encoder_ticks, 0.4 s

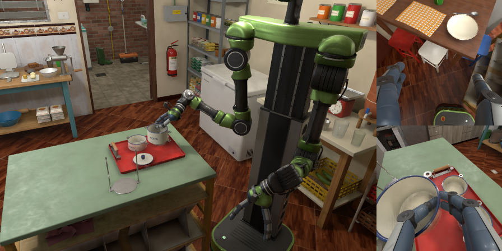R joints 67 -16 131 -121 89 -124, 365 -519 1058, 62 -50 -60, -64 -77 -1, 0, tips 0 -7 144, 12 6 146, -12 8 147. L joints 7 3 112 41 -88 78, 587 207 1001, 56 5 -82, 0 -100 -6, 126, tips 0 75 145, 12 -74 147, -12 -74 147. Torso joints 710. Base. Camera 1281 497 1814, -66 -57 -48, -66 75 2
2813,1868,3537,672,3056,632,0,0,-7,144,12,6,146,-12,8,147,2127,2079,3325,2512,1051,2935,126,0,75,145,12,-74,147,-12,-74,147,710,0,0,2048

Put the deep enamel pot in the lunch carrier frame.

2703,2083,3460,709,3155,739,0,0,23,123,12,-19,131,-12,-20,130,2127,2079,3326,2512,1051,2935,126,0,75,145,12,-74,147,-12,-74,147,710,0,0,2048
